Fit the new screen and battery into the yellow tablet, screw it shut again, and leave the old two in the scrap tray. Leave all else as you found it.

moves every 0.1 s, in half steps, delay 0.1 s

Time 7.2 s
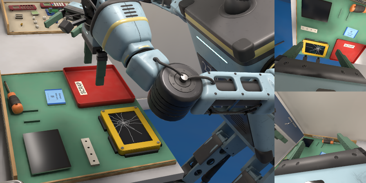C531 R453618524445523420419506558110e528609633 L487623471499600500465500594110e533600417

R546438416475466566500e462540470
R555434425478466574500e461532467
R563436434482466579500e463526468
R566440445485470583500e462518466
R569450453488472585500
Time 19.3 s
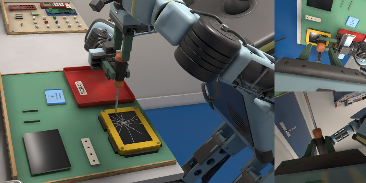C531 R504623472536498407593497536031e503640597 L504610475500600500465500594056e542572410

L500552500
L500542500
L502524501
L502508501
R500500500
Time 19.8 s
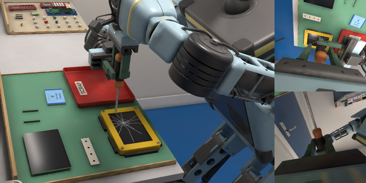C531 R504623472536498407593497536031e503640597 L504623476500600500465500594056e541578408

L500500500
L500500500500500500460
L500500500500500500460
L500500500500500500460
L500500500500500500460
hold
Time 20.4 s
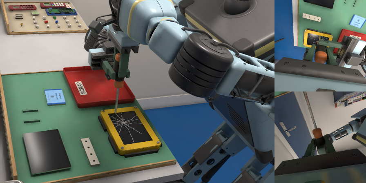C531 R504623472536498407593497536031e503640597 L504623476500600500465500594033e541578408

hold
hold
hold
R500500500500500500525
hold
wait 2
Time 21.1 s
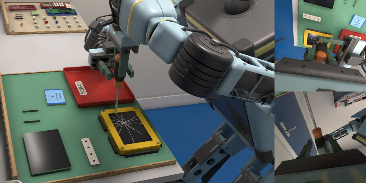C531 R504623472536498407593497536055e503640597 L504623476500600500465500594029e541578408

R499500506
R492500523
R484500542e515488535
R476502560 Le503494499
R471504573504500500500 L500500500500514500500
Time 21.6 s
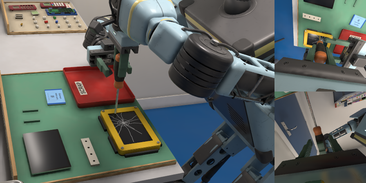C531 R502623479536498407593497536056e505639601 L504623476500600500465500594029e541578408

R469510581517500507500 L500500496500558500500
R470516584532498513500 L503500490500596500500e499518490
R468522587549498520500 L504500484502612501500e500518487
R466528595563498527500 L505500478502616501500e503520481
R465532602567498527500 L508502473500616500500e505524478
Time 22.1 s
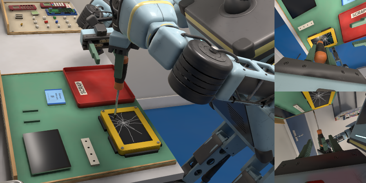C531 R493627502535528411594497535056e511625617 L505623473500600500535500594029e541581406

R462530602569500528500 L510500469500616500500e508520477
R461528604569500528500e501458507 L511502467500616500500e510522474
R460524606569498528500 L509502466500616500500e508526473
R459520608567498527500 L509504466500616500500e510520474
R459522608568498526500 L509510466500614500500e512524474
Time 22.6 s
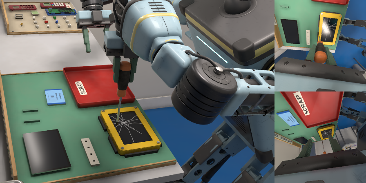C531 R484634530521582447594499535056e513610622 L507624465500600500599500513029e543587399

R462516607565498526500 L509506471500616500500e510526478
R466512595560498524500 L508506473500616500500e511520481
R473510574549498520500 L508512477500616500500e511520481
R482506549534498514500 L505510482502616501500e508520486
R492506523517498507500 L503516490500616500500e501526494
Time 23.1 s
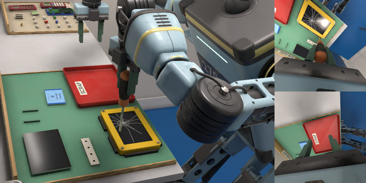C531 R476638553503600492594500534056e512607621 L509626458500600500567500426029e546593393

L500512496500602500500e498520499
L500508500500558500500e501508498
Le500502500
L500500500500502500500
hold
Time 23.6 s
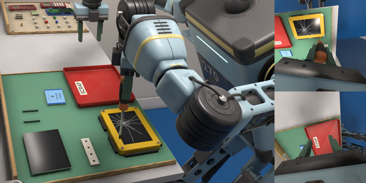C531 R475638556500600500594500535056e512606621 L509628456499600500504500400029e546597392

L502498496
L510504482e517482482
L515508472497500501500e528472470
L511512479e520478479
L506518489e511494488
